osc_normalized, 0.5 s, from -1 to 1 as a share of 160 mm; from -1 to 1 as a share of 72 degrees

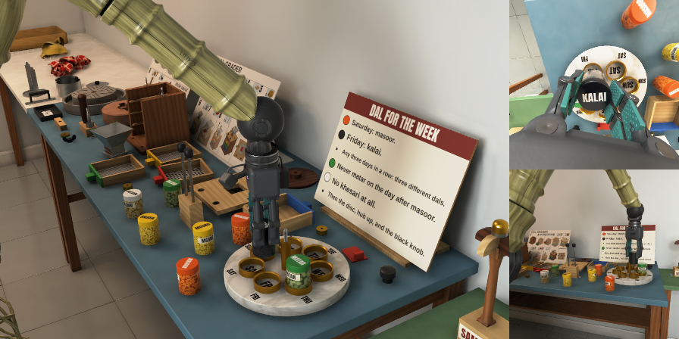R 652 -531 159, -1 1 -100, 35 94 1, 46. Base. Camera 176 -1436 757, 41 81 -41, 88 -47 -4

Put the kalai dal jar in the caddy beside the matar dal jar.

[0.005, -0.021, -0.051, 0.000, 0.000, 0.000, 0.27, 0.000, 0.000, 0.000]
